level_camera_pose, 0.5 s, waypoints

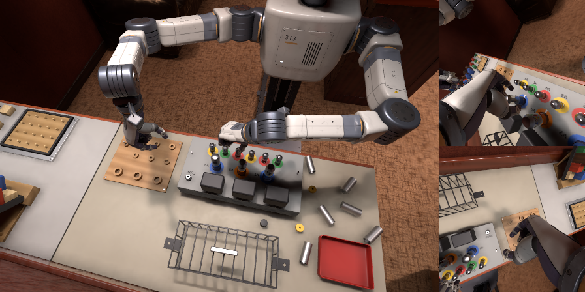R -206 582 335, 51 85 15, -74 52 -43, 20, tips 15 23 124, 16 71 126, 6 44 74, -10 40 66, -22 39 60. L 15 670 362, -14 98 -13, 73 1 -69, 24, tips 15 -20 125, 15 -74 125, 7 -44 74, -10 -40 66, -22 -39 59. Base. Camera 854, -4 88 47, 100 4 0
R448646334551585515426552457020t500500500i500500500m500500500r500500500l500500500 L504667340486598487573501431024t500500500i500500500m500500500r500500500l500500500 B500500500

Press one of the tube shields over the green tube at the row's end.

L549661313488598481567494426024r500500499
